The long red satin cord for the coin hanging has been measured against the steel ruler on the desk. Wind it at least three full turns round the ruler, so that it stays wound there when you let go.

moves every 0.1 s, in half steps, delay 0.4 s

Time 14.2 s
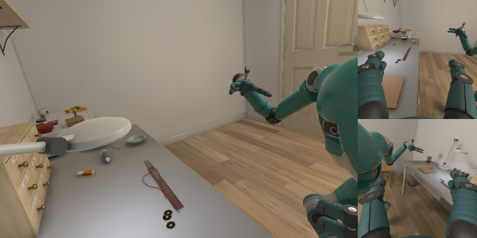C518 R565548447489506401403476509126t500425646i512574647m488574647e619600514 L554550301449507585586499552126t500575645i512426647m488426647e627599279

hold
E490498
E465492
E432485
E404479
E390476
E395477
E419482
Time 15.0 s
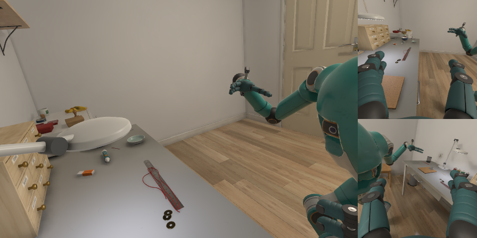C518 R565548447489506401403476509126t500425646i512574647m488574647e619600514 L554550301449507585586499552126t500575645i512426647m488426647e627599279

L500500500
hold
hold
hold
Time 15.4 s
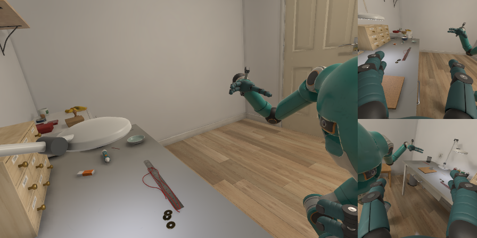C518 R565548447489506401403476509126t500425646i512574647m488574647e619600514 L554550301449507585586499552126t500575645i512426647m488426647e627599279

hold
hold
hold
L494502508498500499500
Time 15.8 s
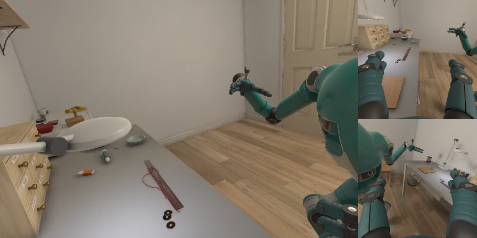C518 R565548447489506401403476509126t500425646i512574647m488574647e619600514 L554550301449507585586499552126t500575645i512426647m488426647e627599279

L486504518495500497500
L474508534490502494500
L462512550488502493500
L452516566483502490500
L445518578480500489500
L442518581478500489500
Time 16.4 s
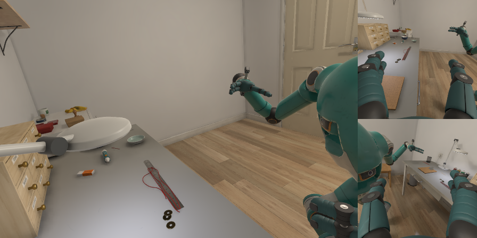C518 R565548447489506401403476509126t500425646i512574647m488574647e619600514 L552550304449510585586499552126t500575645i512426647m488426647e626598278

L440518581478502488500
L440520583478502488500
L440520583478502489500
L440518583478500489500
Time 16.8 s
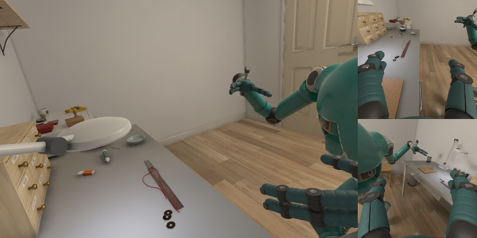C518 R565548447489506401403476509126t500425646i512574647m488574647e619600514 L541554319451525584586499550126t500575645i512426647m488426647e619593274

L440518583478500488500
L438520584478502488500e413400485
L438520584478502489500
L438518584478502489500
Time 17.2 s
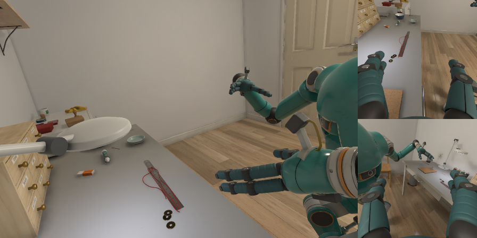C518 R565548447489506401403476509126t500425646i512574647m488574647e619600514 L528559337456543579587499549126t500575645i512426647m488426647e604580268

L442516581480500489500
L455514561485500492500
L470510540488500495500
L477508529493500496500
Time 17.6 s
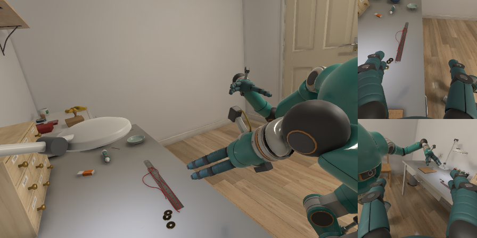C518 R565548447489506401403476509126t500425646i512574647m488574647e619600514 L515564355463560571588499547126t500575645i512426647m488426647e584556267

L477506527493500498500e491350557
L474506526491500498500e487362572
L467514538488500495500e467398588
L459522553488500493500e451428599
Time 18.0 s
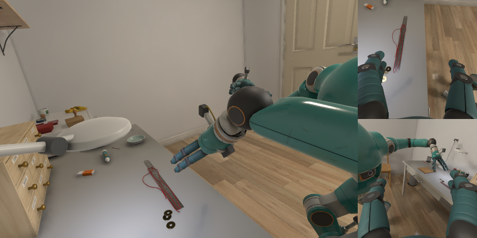C518 R565548447489506401403476509126t500425646i512574647m488574647e618600514 L507568367467570564589499546126t500575645i512426647m488426647e575528275

L456530564485502492500
L451536570483502490500e433480610
L452542572483502490500e432506604
L461536559485500492500e445524578
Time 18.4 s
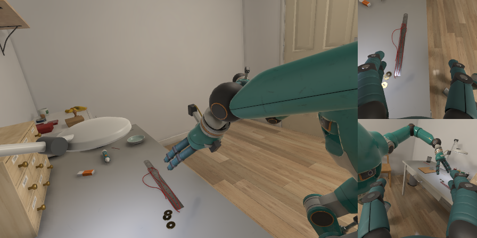C518 R565548447489506401403475509126t500425646i512574647m488574647e619600514 L502570373469574559589499547126t500575645i512426647m488426647e571507287

L471526544490500494500e456542542
L476520534493500496500e457562518
L480518526493500498500e464566506
L485514521495500497500e472570497
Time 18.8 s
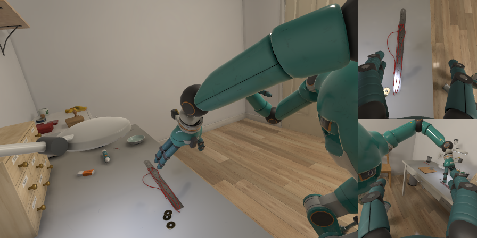C518 R565548447489506401403476509126t500425646i512574647m488574647e619600514 L490579389477584549589498545126t500575645i512426647m488426647e554504315

L489506512498500499500e482556495
Le491530496
hold
hold
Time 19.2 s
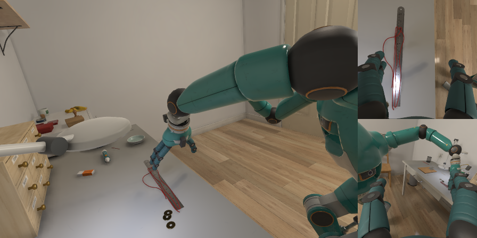C518 R565548447489506401403476509126t500425646i512574647m488574647e619600514 L486583395480588544589498545126t500575645i512426647m488426647e548514317

hold
L500500500
L500502500
L500510500
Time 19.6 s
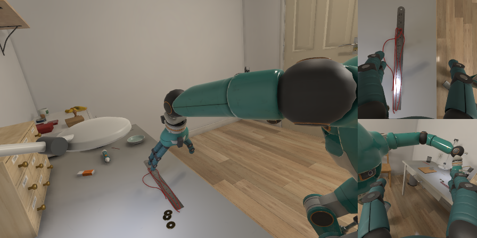C518 R565548447489506401403475509126t500425646i512574647m488574647e619600514 L485584397480588543589498545126t500575645i512426647m488426647e545521317

L499520498
L499534496
L498544494500498500500e495526495
L499546496e494534493
L499538496e494532493
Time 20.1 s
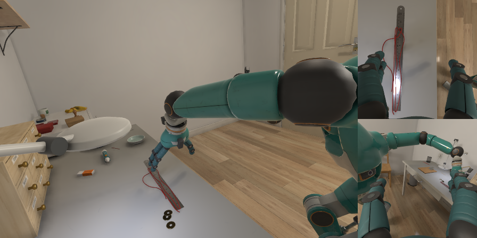C518 R565548447489506401403476509126t500425646i512574647m488574647e619600514 L484586396480588543589498545126t500575645i512426647m488426647e545522317

L502528499e493532491
L502522499e498532494
L499516496
L497510497
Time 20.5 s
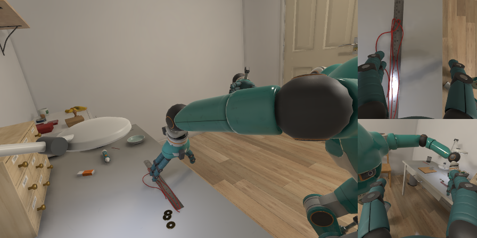C518 R565548447489506401403476509126t500425646i512574647m488574647e619600514 L484595396480588543589498546126t500575645i512426647m488426647e544528316

hold
L499508496
hold
Lm500501501
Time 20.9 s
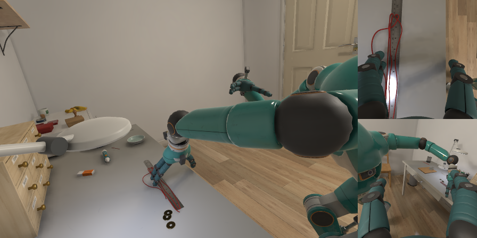C518 R565548447489506401403475509126t500425646i512574647m488574647e619599514 L484597395479588543589499546126t500575645i512426647m488425646e544532315

L502508499
L505508503m500502501
L510508506501498496500
L518506512501496496500
Re498500501 L526506518501494498500m500506502e501484504
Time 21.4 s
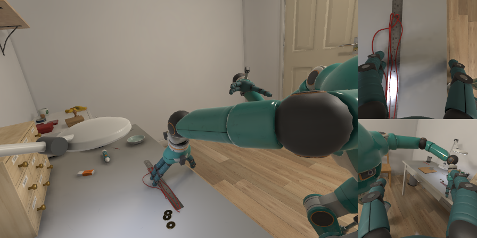C518 R565548447489506401403476509126t500425646i512574647m488574647e619600514 L484597395479588542589500545126t500575645i512426647m488425646e544532315

L531504520501492498500m500508503
L528504517501492496500m500509503
L520504513m500509503
L515504508501498498500m500510504
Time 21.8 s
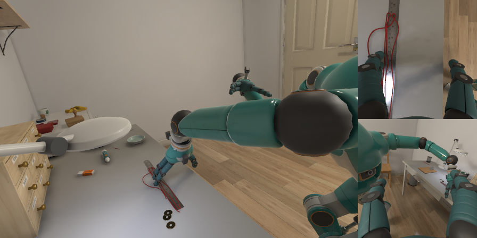C518 R565548447489506401403476509126t500425646i512574647m488574647e619600514 L486598397478588542588500547126t500575645i512426647m488421645e544531315

Lm500510504
Lm500510504
L502506501m500510504
Lm500511504
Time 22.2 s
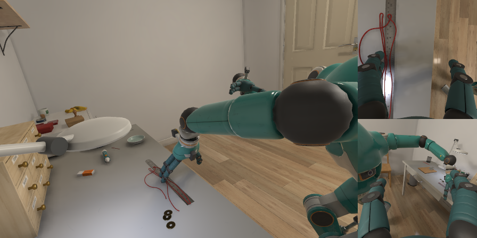C518 R565548447489506401403476509126t500425646i512574647m488574647e619600514 L491598400476588541586500551126t500575645i512426647m488423645e544528316

hold
L507506504m500511504
L514506506503500497500
L527506513506502498500m500511504
L535506519508502500500m500512504
L542506525511502501500
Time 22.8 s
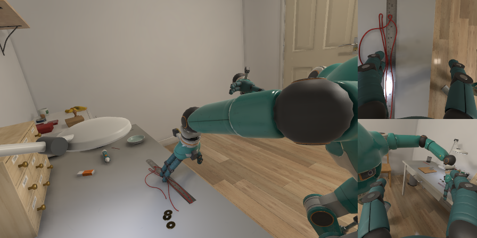C518 R565548447489506401403476509126t500425646i512574647m488574647e619600514 L491598400475588541586500552126t500575645i512426647m488424646e544528316

L546508529511502501500
L546508529511504501500e499506498
L541508528510504499500e499506498
L533506522508502498500e499506498
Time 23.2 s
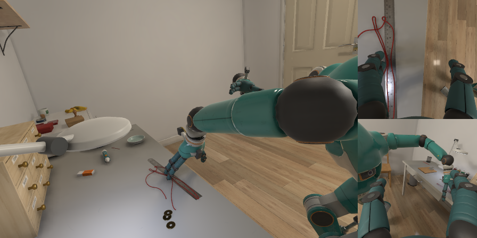C518 R565548447489506401403476509126t500425646i512574647m488574647e619600514 L496598403474586543586500551126t500575645i512426647m488425646e545527315

L523504516506502498500e500500500
L510498507e500500500
L501486498t500495500i500505500m500509501
L499472490503500497500t500488500i500512500m500510499
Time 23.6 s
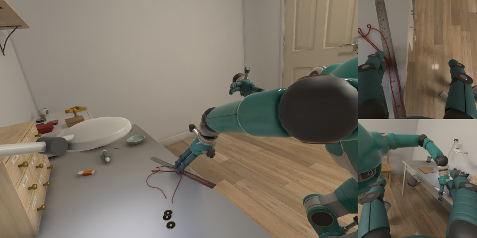C518 R565548447489506401403476509126t500425646i512574647m488574647e619600514 L504597409472582550587500549126t500575645i512426647m488426646e545526314

L500458484506500498500t500488500i500512500
L507454465511500501500t500490500i500511500m500506498
L514456446515502502500t500493500i500511500m500508499
L520460432521502502500t500494500i500511500m500510500
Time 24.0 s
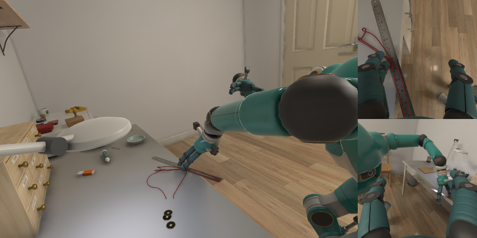C518 R565548447489506401403476509126t500425646i512574647m488574647e619600514 L507595411472581552588499548122t500572646i512429647m488436649e546525312

L522466429521502502500t500494500i500511500m500511500
L517476443517502501500t500493500i500511500m500511500
L512484463513502501500t500492500i500511500m500511500
L506494484t500492500i500511500m500511500
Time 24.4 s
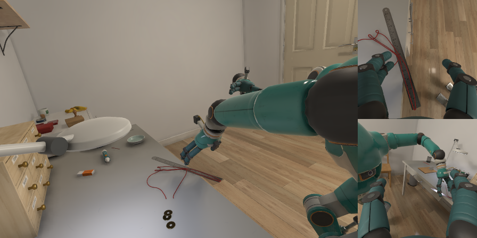C518 R565548447489506401403476509126t500425646i512574647m488574647e619600514 L509585402472576559588495547097t500559646i512444647m488445647e554523297

L501498496t500492500i500512500m500512500
Lt500492500i500512500m500512500
Lt500491500i500510500m500505500
Lt500491500i500505500m500506500
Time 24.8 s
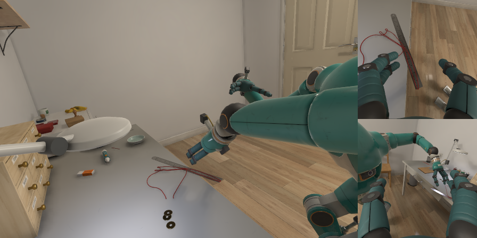C518 R565548447489506401403476509126t500425646i512574647m488574647e619600514 L512580392472568568588491546079t500552646i512455647m488457647e562524288

Lt500489500i500504500
Lt500495499m500502499
Lt500490498i500509498m500509498
Lt500495500i500501500m500501500
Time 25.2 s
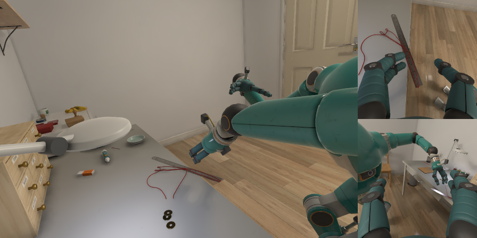C518 R565548447489506401403476509126t500425646i512574647m488574647e619600514 L512580391472568568589491546057t500543646i512468647m488469647e562524287

Lt500491499i500506499m500506499
L499500498498500501500t500499501i500497501m500497501
L498500494i500497500
L497500490496498501500
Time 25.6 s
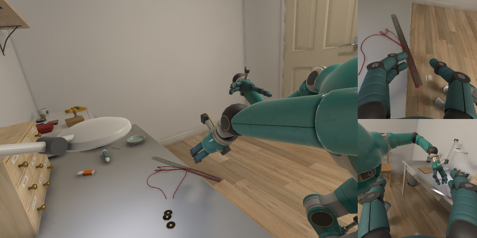C518 R565548447489506401403476509126t500425646i512574647m488574647e619600514 L512580391472568568589491546043t500533645i512473647m488473646e562524287

L497500488t500501500m500498500e506488498
L497498488496498501500
L496496485495498504500
L496498480493498504500
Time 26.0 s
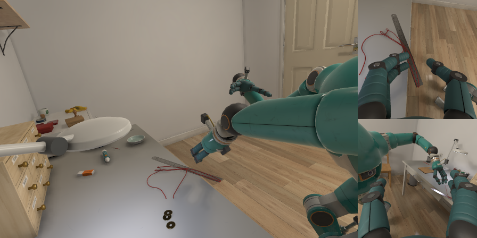C518 R565548447489506401403476509126t500425646i512574647m488574647e619600514 L512580391472568568589491546036t500528646i512474647m488474647e562524287

L496498478492496502500
L493496477492496502500e511486495
L493496475492496502500
L492494473491496505500
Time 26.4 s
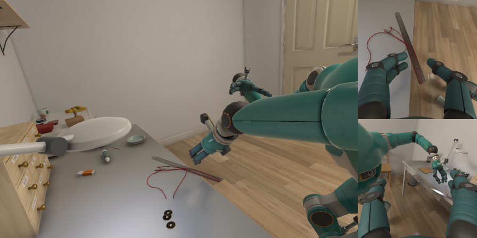C518 R565548447489506401403476509126t500425646i512574647m488574647e619600514 L511580387469570564588495548039t500529646i512472646m488473647e564522286

L493498469490494503500
L493496467490494503500e516490489
L493494467490494503500
L493494467490492503500
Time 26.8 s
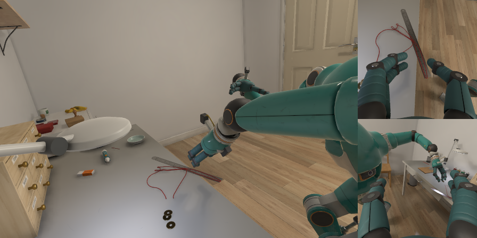C518 R565548447489506401403476509126t500425646i512574647m488574647e619600514 L510579382466573559586500550039t500529646i512472646m488472647e567520284

L492498463492492502500
L494496464492492502500e517500487
L494496464492492502500e516498489
L495496466492492502500
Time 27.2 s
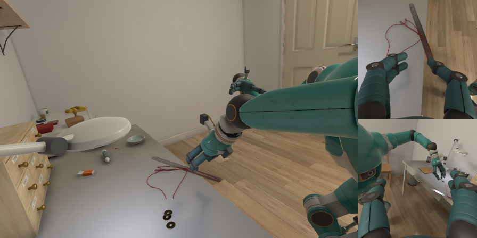C518 R565548447489506401403476509126t500425646i512574647m488574647e619600514 L508578375462576552584505554039t500529646i512472646m488472647e570520282

L495500468492492500500
L498500469494492500500
L498500471494492500500
L499502475494492500500
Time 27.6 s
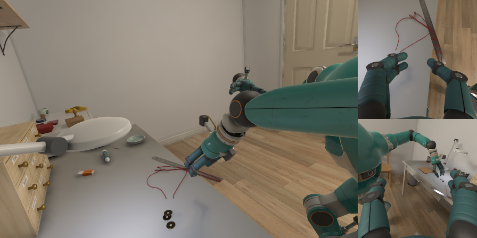C518 R565548447489506401403476509126t500425646i512574647m488574647e619600514 L507578368458578546581509558039t500529646i512472646m488472647e572520279

L498502480494494500500
L500502484496494499500e497518490
L502504485495494497500e494526493
L504504491495496497500e492528494
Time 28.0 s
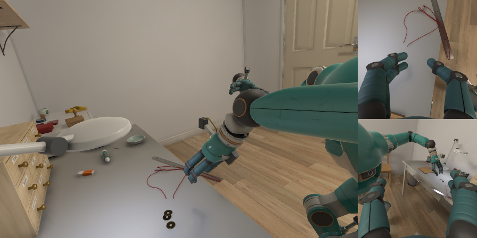C518 R565548447489506401403476509126t500425646i512574647m488574647e619600514 L506578360455580539577513563039t500529646i512472646m488472647e575524276

L503508495495496497500e487530497
L504508499495498497500e487524499
L505506503495500497500e488518501
L504504505493500498500e483518505
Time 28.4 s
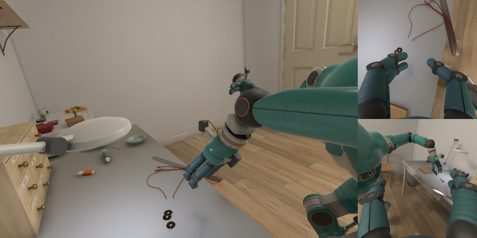C518 R565548447489506401403476509126t500425646i512574647m488574647e619600514 L506578356454582534575515565039t500529646i512472646m488472647e575527275

L503502510493500498500e477520508
L504502513496502499500e480516510
L506502515496502499500e482510509
L506502515494502500500e479510512
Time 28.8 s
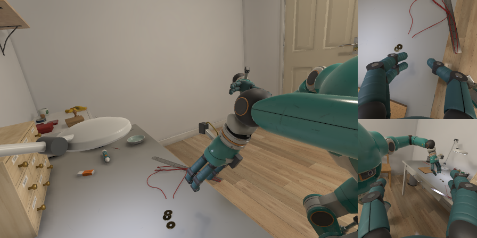C518 R565548447489506401403475509126t500425646i512574647m488574647e619600514 L507580356455584531574515565039t500529646i512472646m488472647e573531275

L505500517492504500500e475508515
L505498519492504500500e475506515
L505496519492504500500e476500517
L505494517492504500500e478496517
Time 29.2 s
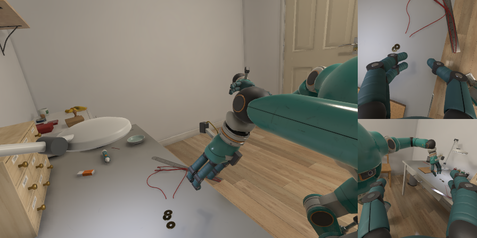C518 R565548447489506401403476509126t500425646i512574647m488574647e619600514 L508581359456586527575518563039t500529646i512472646m488472647e567535277

L502492516490506503500e478494519
L504494515490506503500e478498519
L504494515490504503500e480492518
L504490513491504505500e482490518
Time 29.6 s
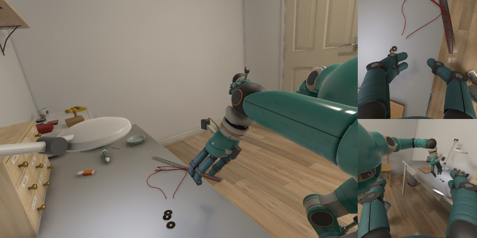C518 R565548447489506401403476509126t500425646i512574647m488574647e619600514 L509580363457587524577522560039t500529646i512472646m488472647e563536280

L504490513491504505500e483492515
L503490512493502504500e487490512
L503490510493502504500e489488512
L502490508493502504500e488488516
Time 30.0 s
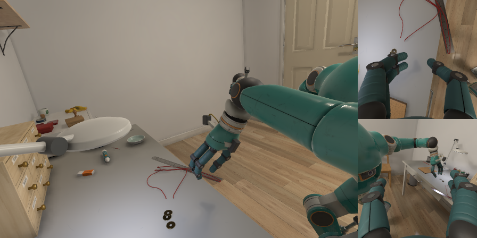C518 R565548447489506401403476509126t500425646i512574647m488574647e618600514 L510579366456588519579527555039t500529646i512472646m488472647e558534284

L502492508492502502500e489490512
L502492506492502502500e489490513
L501492504493502504500e493490510
L501492504495502504500e494488510
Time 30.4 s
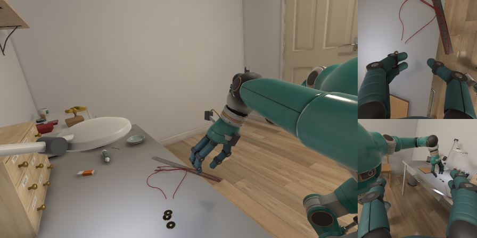C518 R565548447489506401403475509126t500425646i512574647m488574647e619600514 L510576368453587514579534551039t500529646i512472646m488472647e554531288

L501494504497502503500
L499494502
L501496502498500501500
L500498500498500501500
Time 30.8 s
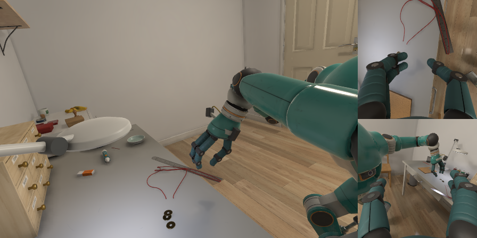C518 R565548447489506401403476509126t500425646i512574647m488574647e619600514 L511575369451587510579539548039t500529646i512472646m488472647e553529290

hold
L500500500
hold
hold
